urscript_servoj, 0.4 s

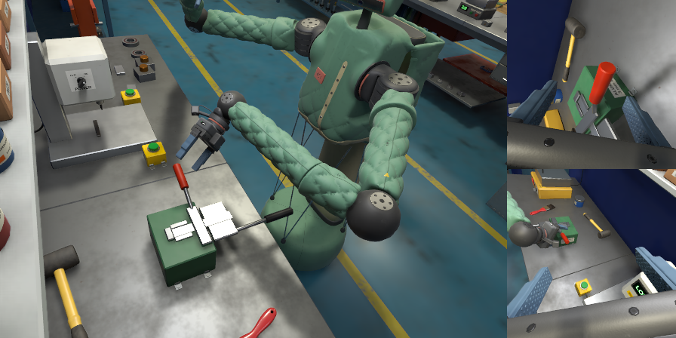R joints 77 52 -31 121 -88 76 -15, 669 -192 528, 53 70 -47, 83 -34 44, 110. L joints 87 44 -87 124 -148 100 3, 781 164 191, 78 30 -55, -53 -17 -83, 87. Torso joints 646. Camera 1016 829 851, -41 -59 -69, -87 48 11
servoj([1.3437, 0.9032, -0.5393, 2.1120, -1.5288, 1.3240, -0.2546]) # right
rq_move(0) # right
servoj([1.5122, 0.7604, -1.5130, 2.1610, -2.5865, 1.7515, 0.0495]) # left
rq_move(53) # left
set_torso([0.646])

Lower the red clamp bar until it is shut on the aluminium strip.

servoj([1.3433, 0.8980, -0.5347, 2.1094, -1.5305, 1.3304, -0.2544]) # right
servoj([1.6621, 0.7481, -1.5499, 2.2101, -2.4467, 1.8004, 0.1025]) # left
rq_move(0) # left
set_torso([0.644])
